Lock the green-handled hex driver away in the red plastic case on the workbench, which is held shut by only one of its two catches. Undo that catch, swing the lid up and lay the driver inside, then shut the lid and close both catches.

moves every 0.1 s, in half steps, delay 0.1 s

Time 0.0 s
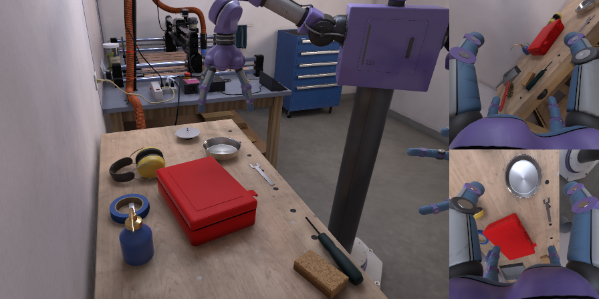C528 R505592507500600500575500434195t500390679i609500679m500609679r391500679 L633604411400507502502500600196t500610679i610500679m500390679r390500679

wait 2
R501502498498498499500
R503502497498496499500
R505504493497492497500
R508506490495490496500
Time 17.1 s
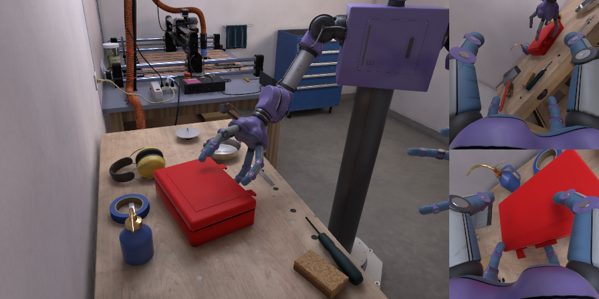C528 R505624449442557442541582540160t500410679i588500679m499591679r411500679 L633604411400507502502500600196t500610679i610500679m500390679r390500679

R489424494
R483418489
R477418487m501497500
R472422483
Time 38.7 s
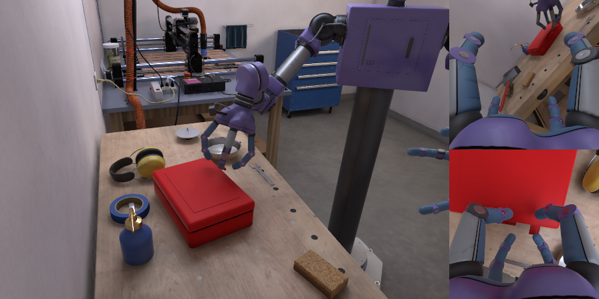C528 R504628467469591474504529596068t500455678i544500677m500543677r457500677 L633604411400507502502500600196t500610679i610500679m500390679r390500679

hold
R498502499
R494512493503502497500
R489524490505502493500
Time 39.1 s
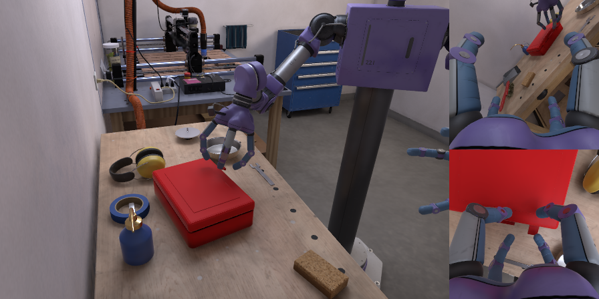C528 R504629467469592474504528596075t500452679i547500679m500547679r453500679 L633604411400507502502500600196t500610679i610500679m500390679r390500679

R490528492504502495500
R497528497t500498500i503500500m500503500r497500500
R504532501499500502500
R504542501497500503500t500498500m500504501r498500500
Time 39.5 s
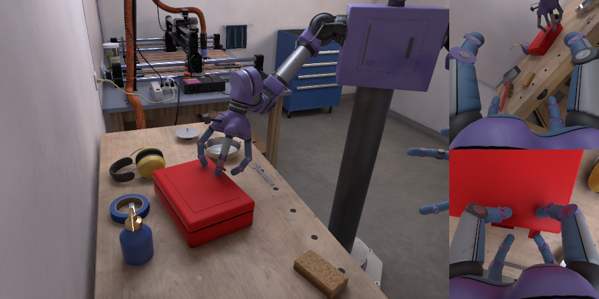C528 R502634466472593477506526596076t500452679i548500679m500547678r452500679 L633604411400507502502500600196t500610679i610500679m500390679r390500679

R505552504497498503500
R507562505497498503500
R506566502495498507500i502502502m500499500r501500500
R504566501494498511500t500504499i496503500m500493498r506500498
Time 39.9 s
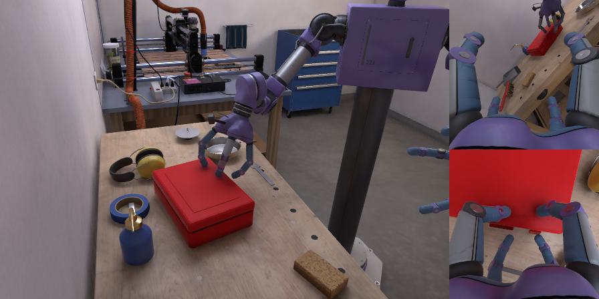C528 R503635467465589471505532594082t500449678i550497677m500551679r450500679 L634604412400507502502500600196t500610679i610500679m500390679r390500679

R503566499494496511500t500510498i488504499m500486496r513500496
R499564497497494508500t500516496i480504496m501479493r519500494
R497562497498494506500t500520495i474505494m503476492r520500493
R496562494500494504500i474505493r513500495
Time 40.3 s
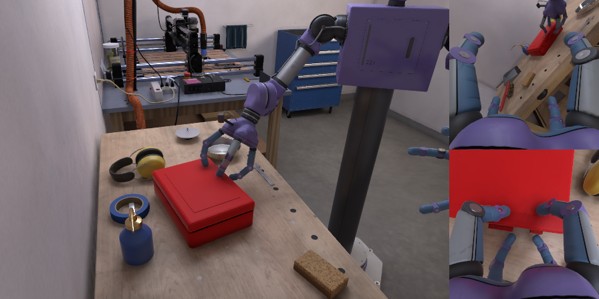C528 R503638467451577460500546589077t500448678i552495677m494544676r465500674 L634604412400507502502500600196t500610679i610500679m500390679r390500679

R496560494501494503500t500518495i477506494m507484496r504500499
R495560496504494501500t500515497i482506496m508491499r495500503
R495558496504494500500t500512497i487507498m509497501r490500504
R495556496507494498500t500508499i493508500m510505504r485499506
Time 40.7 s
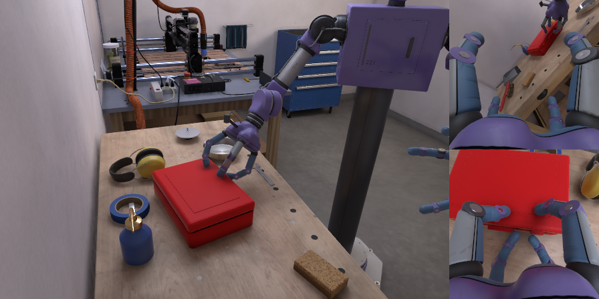C528 R503639466445570455496552586069t500448678i550492677m490536673r473501671 L634604412400507502502500600196t500610679i610500679m500390679r390500679

R493554495t500508499i493509500
Rt500508499i493509499m509506504
hold
Rt500508499
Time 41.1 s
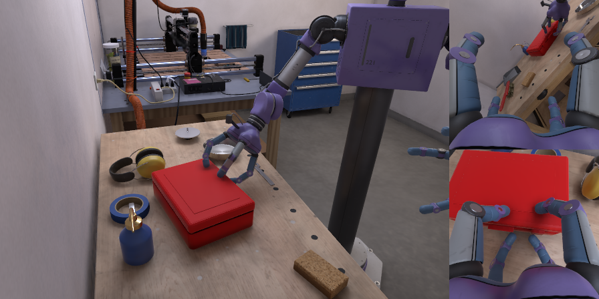C528 R503639466443568453495554584070t500447679i552491678m492537674r459500677 L634604412400507502502500600196t500610679i610500679m500390679r390500679

R492550497516494491500i492507500m507505504
R492540499523494483500t500506499i495507500m507508504r496500500
R494528500531496475500t500501500i499507501m507513504r491500501
R494514498534496472500t500499500i503508501m504514502r487500501
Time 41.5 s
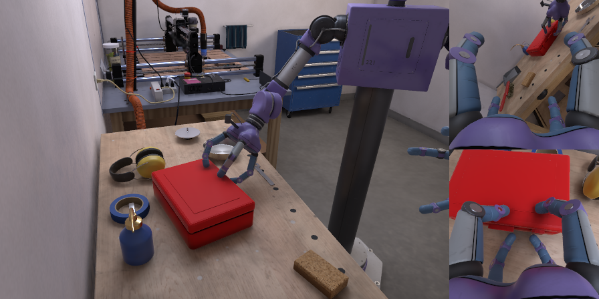C528 R503639466446570454496553585075t500446679i552491677m494541676r457500677 L634604412400507502502500600196t500610679i610500679m500390679r390500679

R494498498531496473500t500496500i505508501m503513501r487500501
R494482500525498479500t500483500i520509502m502521501r480500501
R498464499516500487500t500481500i522510501
R513436488509500493500t500488500i516506500r489500500
